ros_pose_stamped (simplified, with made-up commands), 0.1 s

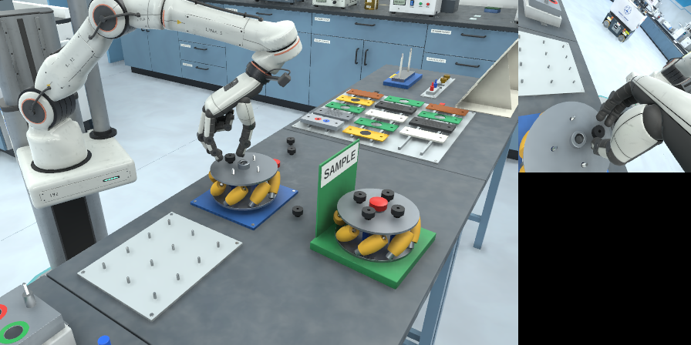R 498 343 121, 0 0 -100, -38 -93 0, 33, tips 21 39 176, 33 94 178, 9 93 178, -14 57 94, -30 55 84. Camera 1399 -117 616, -75 45 -48, 53 85 -2
pose: {position: {x: 0.4983, y: 0.3432, z: 0.1208}, orientation: {x: 0.981, y: -0.192, z: -0.001, w: 0.001}}
gripper: {position: 0.0329}
thumb: {thumb_x: 0.0210, thumb_y: 0.0395, thumb_z: 0.1765}
index: {index_x: 0.0335, index_y: 0.0937, index_z: 0.1780}
middle: {middle_x: 0.0094, middle_y: 0.0935, middle_z: 0.1781}
ring: {ring_x: -0.0140, ring_y: 0.0570, ring_z: 0.0937}
little: {little_x: -0.0300, little_y: 0.0552, little_z: 0.0843}

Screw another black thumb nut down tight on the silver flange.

pose: {position: {x: 0.5071, y: 0.3471, z: 0.1456}, orientation: {x: 0.989, y: -0.150, z: -0.001, w: 0.001}}
gripper: {position: 0.0339}
thumb: {thumb_x: 0.0207, thumb_y: 0.0397, thumb_z: 0.1765}
index: {index_x: 0.0335, index_y: 0.0946, index_z: 0.1780}
ring: {ring_x: -0.0140, ring_y: 0.0566, ring_z: 0.0942}
little: {little_x: -0.0301, little_y: 0.0554, little_z: 0.0839}
